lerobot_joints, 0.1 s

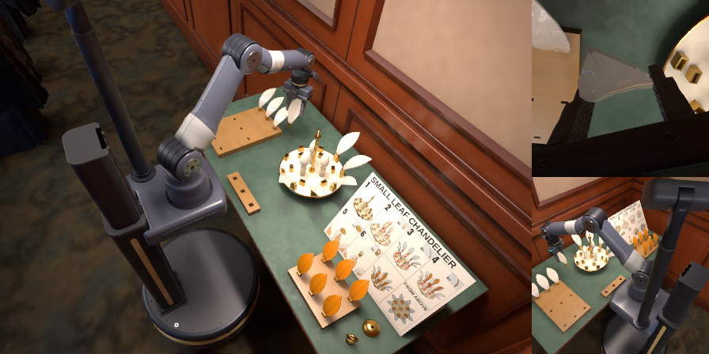R joints -17 55 57 -1 75 -8, 593 163 167, -10 -5 -99, 43 -90 0, 55. Torso joints 559. Base. Camera -55 -752 1096, 31 55 -78, 88 -48 1
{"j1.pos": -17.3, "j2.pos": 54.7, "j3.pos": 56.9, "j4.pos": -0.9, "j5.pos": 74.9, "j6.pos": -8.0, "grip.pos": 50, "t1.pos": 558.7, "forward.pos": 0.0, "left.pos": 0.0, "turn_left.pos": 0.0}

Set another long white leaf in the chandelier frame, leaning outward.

{"j1.pos": -12.1, "j2.pos": 56.4, "j3.pos": 52.6, "j4.pos": -2.4, "j5.pos": 76.9, "j6.pos": -18.4, "grip.pos": 27, "t1.pos": 558.7, "forward.pos": 0.0, "left.pos": -0.1, "turn_left.pos": 0.0}
